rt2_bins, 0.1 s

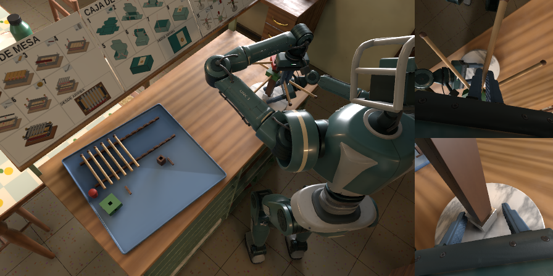R 497 119 860, 3 85 -52, 100 -4 0, 67. L 389 121 1073, 0 0 -100, 5 100 0, 9. Base. Camera -382 544 1916, 53 -10 -84, -11 -99 4

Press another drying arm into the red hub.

0 128 128 128 128 128 128 101 130 128 128 128 128 128 255 128 128 128
